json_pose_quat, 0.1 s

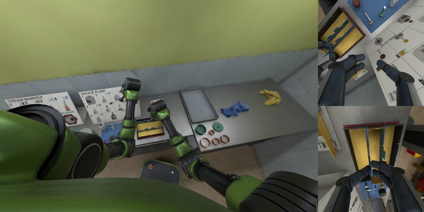R 449 155 113, -22 14 -96, -90 -42 14, 0, tips 0 -6 144, 12 7 146, -12 7 146. L 501 318 225, 0 0 -100, 37 93 0, 26, tips 0 22 145, 12 -21 146, -12 -21 146. Base. Camera 102 17 880, 53 12 -84, 22 -98 0
{"right": {"position": [0.449, 0.155, 0.113], "rotation": [0.000, 0.831, -0.541, -0.133], "gripper": 0.000, "thumb": [0.000, -0.006, 0.144], "index": [0.012, 0.007, 0.146], "middle": [-0.012, 0.007, 0.146]}, "left": {"position": [0.501, 0.318, 0.225], "rotation": [0.002, 0.189, 0.982, 0.000], "gripper": 0.026, "thumb": [0.000, 0.022, 0.145], "index": [0.012, -0.021, 0.146], "middle": [-0.012, -0.021, 0.146]}, "base": [0.000, 0.000, 0.000]}

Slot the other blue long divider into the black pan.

{"right": {"position": [0.448, 0.154, 0.106], "rotation": [0.000, 0.831, -0.539, -0.135], "thumb": [0.000, 0.016, 0.131], "index": [0.012, -0.013, 0.135], "middle": [-0.012, -0.013, 0.135]}, "left": {"thumb": [0.000, 0.022, 0.146]}}
